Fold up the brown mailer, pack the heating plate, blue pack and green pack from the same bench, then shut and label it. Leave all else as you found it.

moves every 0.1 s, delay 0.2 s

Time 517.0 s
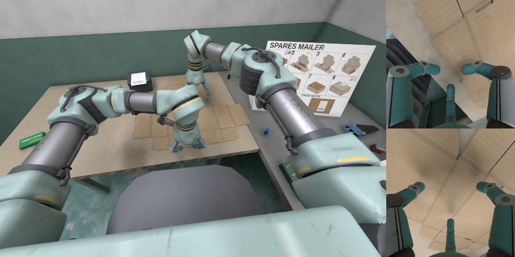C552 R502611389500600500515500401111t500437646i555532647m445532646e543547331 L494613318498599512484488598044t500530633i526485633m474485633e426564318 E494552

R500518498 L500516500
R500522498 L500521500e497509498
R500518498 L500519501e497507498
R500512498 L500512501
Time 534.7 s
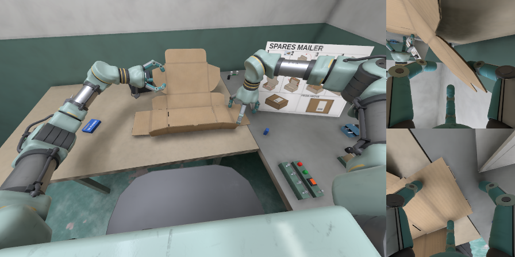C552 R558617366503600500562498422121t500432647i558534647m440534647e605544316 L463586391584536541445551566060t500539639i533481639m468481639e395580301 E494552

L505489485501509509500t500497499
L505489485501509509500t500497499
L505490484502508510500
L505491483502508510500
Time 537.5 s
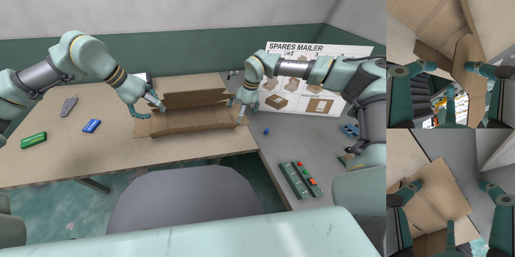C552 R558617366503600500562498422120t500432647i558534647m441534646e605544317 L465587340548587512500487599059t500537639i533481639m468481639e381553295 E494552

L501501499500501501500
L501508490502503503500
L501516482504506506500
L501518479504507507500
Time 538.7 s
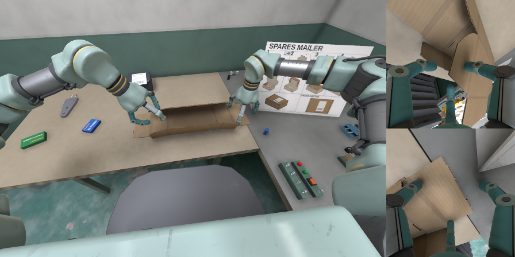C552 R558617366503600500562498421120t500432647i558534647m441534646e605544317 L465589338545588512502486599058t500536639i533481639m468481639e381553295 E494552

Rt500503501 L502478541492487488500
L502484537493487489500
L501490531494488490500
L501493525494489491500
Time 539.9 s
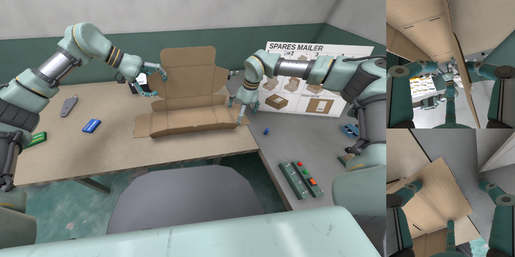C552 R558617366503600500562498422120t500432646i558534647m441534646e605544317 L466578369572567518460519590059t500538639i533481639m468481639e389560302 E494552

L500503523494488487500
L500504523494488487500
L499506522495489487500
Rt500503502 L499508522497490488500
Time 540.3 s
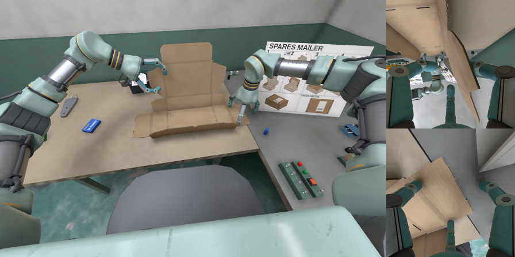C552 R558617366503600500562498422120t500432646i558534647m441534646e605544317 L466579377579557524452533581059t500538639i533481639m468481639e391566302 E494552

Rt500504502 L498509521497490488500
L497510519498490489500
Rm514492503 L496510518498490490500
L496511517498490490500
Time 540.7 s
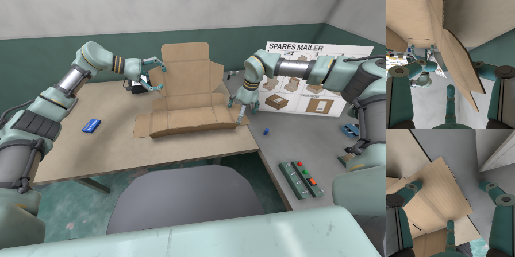C552 R558617366503600500562499422120t500432647i558534647m441534647e605544317 L465582385583546532448543574059t500538639i533481639m468481639e394573303 E494552

L496512517498490490500
L493515518497489490500
L488517518496488490500
Rt500504500 L480514514496490492500
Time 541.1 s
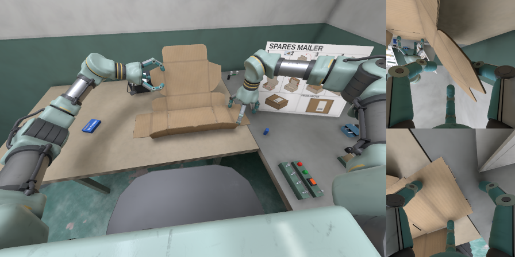C552 R558617366503600500562499422120t500432647i558534647m441534647e605544317 L462587392584536542445553565059t500538639i533481639m468481639e395579301 E494552

L474510507497493495500
Rm515491503 L468504501
L467502497
L476499497
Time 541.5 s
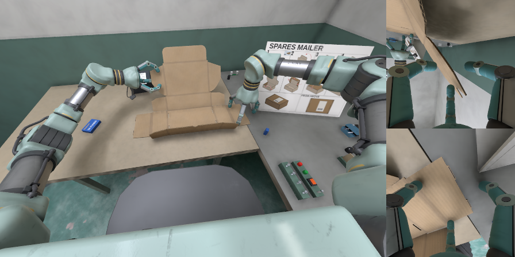C552 R558617366503600500562498422120t500432646i558534647m441535646e605544317 L454590395582532547444558559059t500538639i533481639m468481639e394583299 E494552

L488499498
hold
Rt500504501
hold
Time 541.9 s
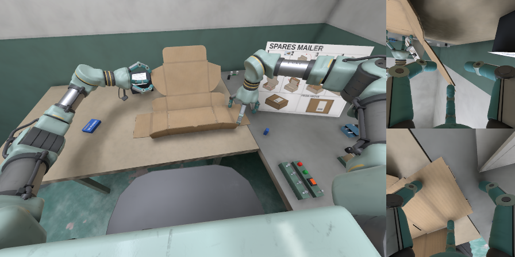C552 R558617366503600500562498422120t500432646i558534647m441534647e605544317 L448590394582532547444558558059t500538639i533481639m468481639e391582297 E494552

hold
hold
Rm515490503 L502500500
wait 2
R502500499502501495500t500497502i506503500m509494504 L502500500
R499485498502503495500t500496502m508494504
R492476498502510495500t500495502m506496504
R482471497502516497500t500497500m500501501
R476473494501521498500t500498499m491506498
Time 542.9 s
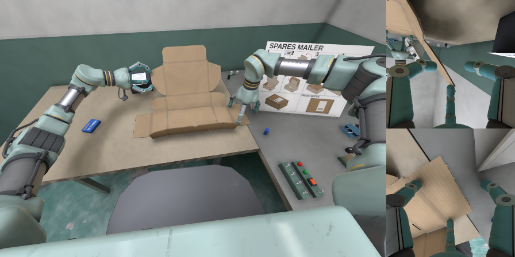C552 R558615365505600500560497420122t500428648i564537647m446530650e604542316 L448590393582532547443558558059t500538639i533481639m468481639e391582296 E494552

R474477494500523499500t500499498m490507496
R473480495500523500500m492505497
R473481496500523500500
R473481495500522500500
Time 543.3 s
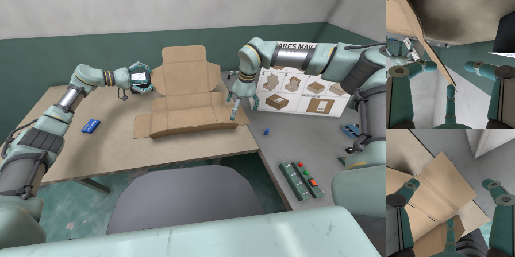C552 R549606363507600499536496407131t500426647i564537647m438536648e599538319 L448590393582532547443558558059t500538639i533481639m468481639e391582296 E494552

R474481494500523500500m499501499 L500498498500500501500
R474482494500523500500 L498495492498501506500
R474484493500523500500 L494492485496503512500t500503503i503498505m496498504
R474488491500522500500 L488491483494504517500t500512507i511494507m489494507
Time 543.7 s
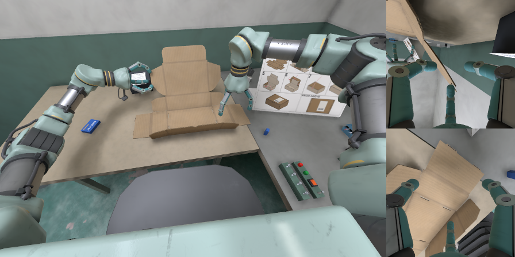C552 R541600362507600497512497401132t500425646i564537647m436537647e593535321 L448590393582533547443558558059t500538639i533481639m468481639e390581295 E494552

R474492488500522500500 L483493484493504518500t500519506i517490506m483490506
R474496486500522500500 L480494487493504519500t500525504i521488503m479488503
R474497485500523501500 L479496488493505518500
R475498485500523501500 L479497489493505518500
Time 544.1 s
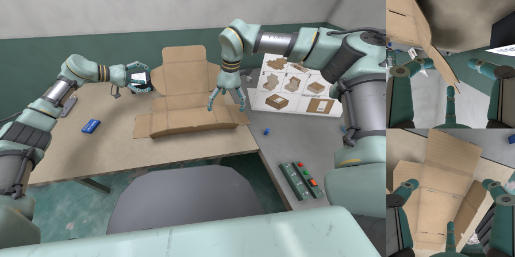C552 R532596359506600496485497401133t500425646i564537647m436537646e587535324 L443589388576551541435551557090t500553646i546474646m454474646e385571295 E494552

R475498485500523501500 L479498490493505518500i503498500
R475498485500522500500 L482499491493505519500
R474498484500522500500 L484501491493505519500
R475499484500523500500 L488504492493505519500
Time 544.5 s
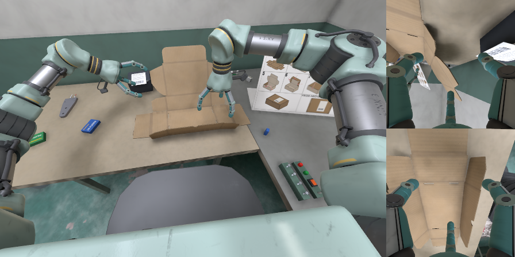C552 R522596354504600494458497409133t500425646i564537647m436537646e583537326 L435589384565569532429541557118t500567647i558467647m442467646e385560297 E494552

R475499484500523500500 L491505493494504518500
R476500485500523500500 L494507494494504518500
R477504486500521500500 L497508494493504518500
R482515489500516501500 L499509494493505519500
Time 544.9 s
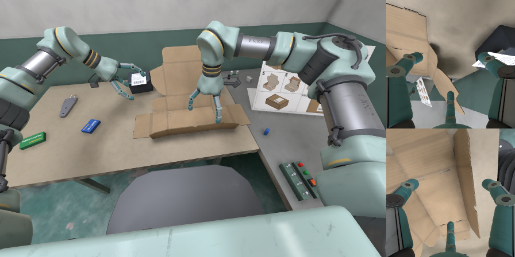C552 R513596349503600494435497424133t500425646i564537647m436537646e577539328 L430591382549584523424529559118t500567647i558466647m442467646e388552300 E494552

R488528492500510501500 L500509494493505519500
R495541495 L500510494493505519500
R499546497500502500500 L500511494493505518500
R501541499 L500513495493504518500
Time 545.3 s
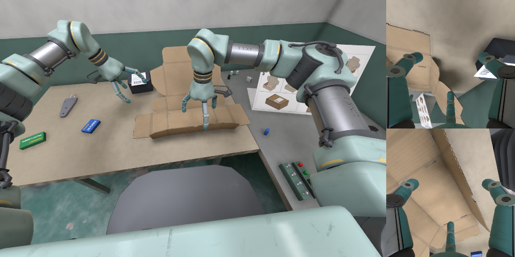C552 R507604345501600493422496437133t500425646i564537647m436537646e574546329 L429595379528595511423515562118t500567647i558466647m442467646e394547304 E494552

R501530499 L501515495494504518500
R500522499 L501518495495504516500
R500517499t500503500i498499500m503498500 L500520495496503513500
R500513500t500507501i493496502m508495502 L499527496497502508500
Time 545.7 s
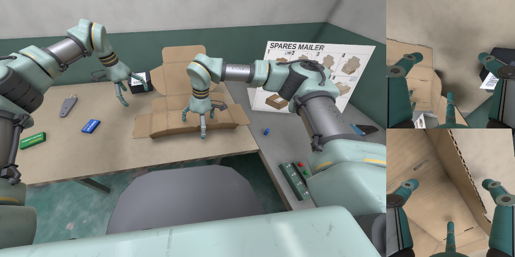C552 R507616345501600493422497438133t500425646i564537647m436537646e574554329 L428600378510599504424505564118t500567647i558466647m442467646e401544308 E494552

Rt500517503i481489503m520488504 L501534498
R501511502t500530502i466480500m536479501 L510535499
Rt500541500i457475494m549470496 L521528496
R502512500t500535500i471483494m543473496 L523516486
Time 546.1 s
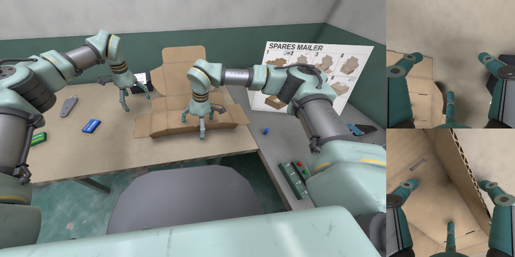C552 R506617347500600497421498438122t500427646i552530649m438538646e574555331 L427610378500600500425500566118t500567647i558466647m442467646e404549312 E494552

R503514498t500529496i481489492m532479492 L519506476
R501513498t500520497i488492494m507496497 L513500468
R500512499t500514498i494494496m494503501 L512499464
Rt500505500i501498499m486508504 L516500464m500498500
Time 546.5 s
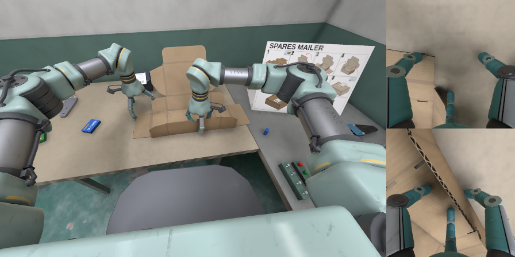C552 R507617348502600497422500438053t500452646i529520647m483510642e572554330 L434616372500600501425500566118t500567647i558466647m442468646e400552309 E494552

R500510501t500507497i501497496m489506499 L521500467
R500510501t500498501i509502501m483510503 L525500473
R499510502t500497502i509503502m483510504e502510499 L527500478e504506502
R499509502t500490504i514506503m477513505e501514499 L528499484
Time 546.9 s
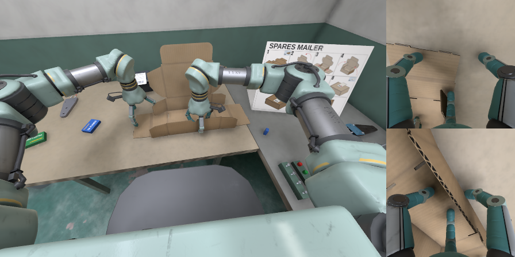C552 R507618348503600496421500439059t500456644i533521644m474515642e572555331 L440616361501600501425500566118t500567647i558466647m441467646e395552306 E494552

R499510503t500495503i504501501m481511504e498512500 L530499490
Rt500492503i501500500m478513503 L531500497
R500512504t500492502m478513502 L533500502m500498501
Rt500490502m477513502 L533500509
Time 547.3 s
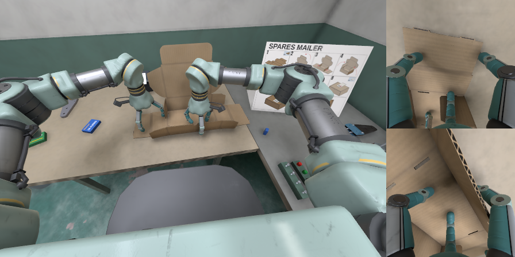C552 R506617349502600495421499439073t500456646i544525647m467519644e572555331 L450616356501600501425500566118t500567647i558466647m442467647e399554309 E494552

Rt500490502m478512502 L531500515
Rt500489502i499500500m479511502 L525500520
Rt500489501m480511501 L519500523m500500499
Rt500489501m481510501 L513499523m499500499
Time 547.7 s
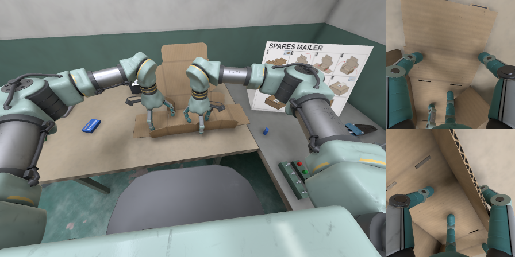C552 R506617349501600496421498439079t500454647i543524647m460524646e572555331 L461616359501600500425500566118t500567647i558466647m442465648e408554314 E494552

Rm481510500 L508499519
Rt500488500i499499499 L500499503m498500499
Rm482509500 L495500489m497501499
L493500485
